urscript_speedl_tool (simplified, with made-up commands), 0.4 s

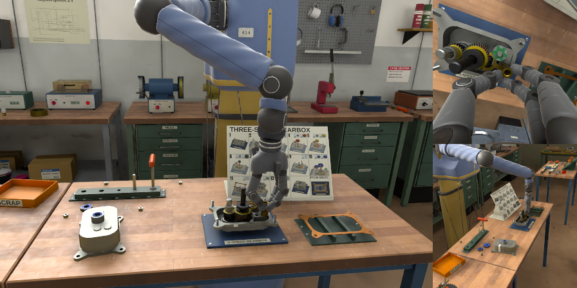R 160 460 860, 2 100 7, 93 -5 37, 3, tips 0 -15 175, 15 21 178, -15 2 174. Base. Camera 552, 1 31 95, 100 -2 0

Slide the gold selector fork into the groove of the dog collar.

speedl(in_tool([-0.002, -0.007, -0.004, -0.04, -0.01, -0.04]), a=5)
rq_move(255)
set_thumb([0.000, 0.000, 0.000])
set_index([0.000, 0.000, 0.000])
set_middle([0.000, 0.000, 0.000])
set_base([0.000, 0.000, 0.000])
